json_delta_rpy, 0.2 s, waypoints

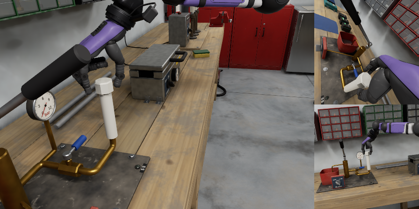R 603 424 1100, 1 -1 -100, 77 63 0, 50, tips 15 15 122, 24 80 123, 7 80 123, -9 31 78, -18 33 70. Camera 340 863 1306, 26 -84 -47, -96 -28 -4

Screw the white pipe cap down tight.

{"arm": {"position": {"x": 0.1, "y": 1.3, "z": -0.1}, "rotation": {"roll": 0.4, "pitch": 0.6, "yaw": 8.5}, "grip": 0.52, "thumb": {"thumb_x": 0.0, "thumb_y": 1.6, "thumb_z": 0.0}, "index": {"index_x": 0.0, "index_y": -2.5, "index_z": 0.0}, "middle": {"middle_x": 0.0, "middle_y": -2.5, "middle_z": 0.0}, "ring": {"ring_x": 0.0, "ring_y": -0.1, "ring_z": -0.3}, "little": {"little_x": 0.1, "little_y": 0.1, "little_z": 0.9}}}
